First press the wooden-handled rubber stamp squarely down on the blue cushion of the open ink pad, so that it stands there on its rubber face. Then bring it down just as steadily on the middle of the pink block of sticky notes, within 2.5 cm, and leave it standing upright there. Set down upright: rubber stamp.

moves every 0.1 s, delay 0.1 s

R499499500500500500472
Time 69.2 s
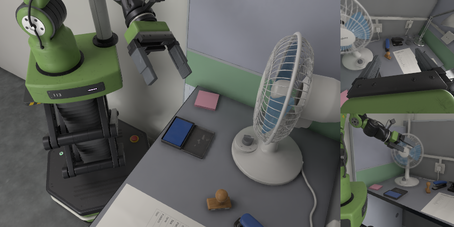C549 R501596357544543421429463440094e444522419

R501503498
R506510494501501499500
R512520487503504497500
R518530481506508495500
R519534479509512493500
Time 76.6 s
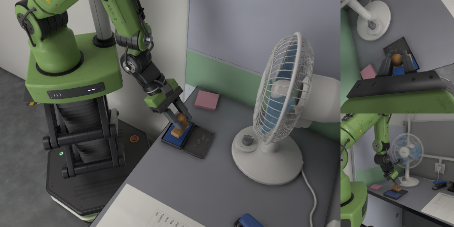C549 R511655375557577472435521427029e466546389

R497505511
hold
hold
hold
R499503500
R499507500
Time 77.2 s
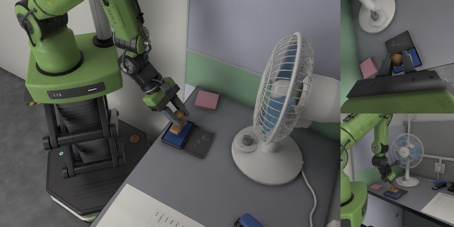C549 R510658379558577475439521423029e468548388

R499510500
R499509500
R499507500
R499504501
R499502501
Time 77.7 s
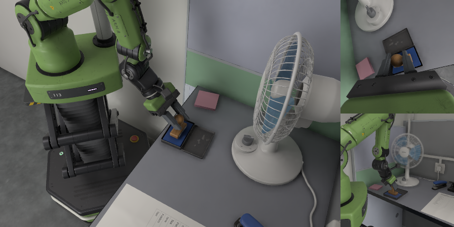C549 R510662378558577475439521423029e470553386

R499502501
hold
R499503501
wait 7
R500494502
R502486506500499500500
R512479519500496500500
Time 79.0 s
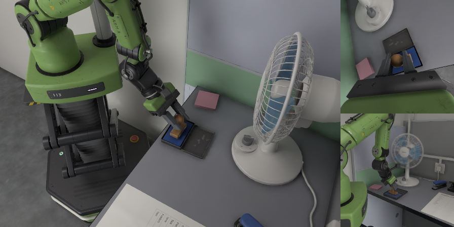C549 R511661379558577475439521423029e469551388

R522479533500493500500
R530485543500491500500
R533493547500489500500
R533499548500488500500
R532503548500488500500
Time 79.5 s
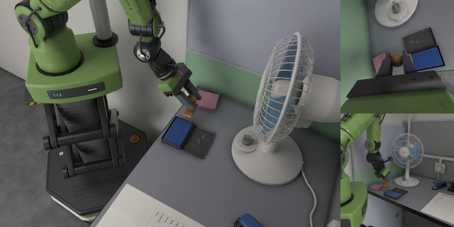C549 R522655395561577483450521416029e472546399

R530510544500490499500
R525515537500492499500
R515516524
R506514511
R501509502
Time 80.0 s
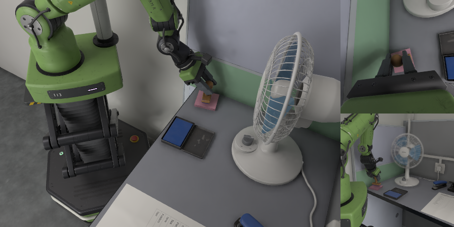C549 R537661415563577493464521409029e480555409

R499505500
R499502500
hold
hold
R499502500500500501521
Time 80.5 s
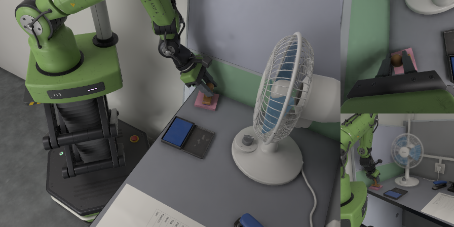C549 R537663416564577492464521409029e482557410

hold
hold
hold
hold
hold
R498498500
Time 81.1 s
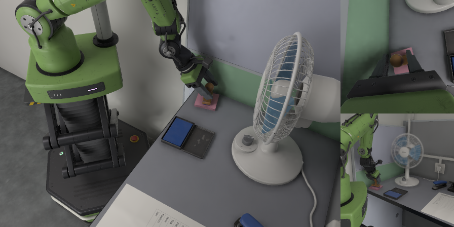C549 R538664416563577493464521409050e482558410

hold
R496495500
R492490501
R485481502
R478471503
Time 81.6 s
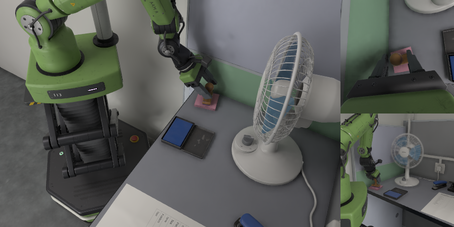C549 R536663416563577492464521409050e481556410

R473464503
R471463503
R474468503
R481476502
R489486501
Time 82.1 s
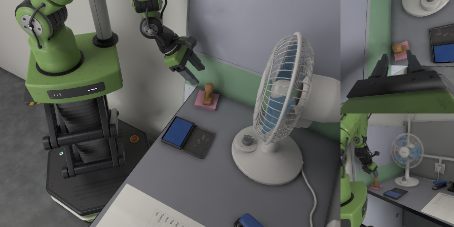C549 R523646418563577492464521409050e469539413

R495494501500500500500
hold
hold
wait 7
R499498500
hold
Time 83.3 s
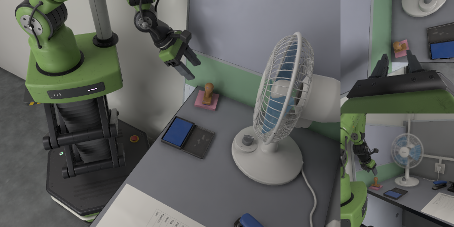C549 R521643418563577492464521409050e466536413

hold
R499499500
hold
hold
hold
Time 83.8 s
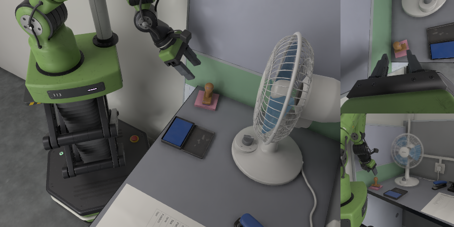C549 R521643418563577492464521409050e466536413

done
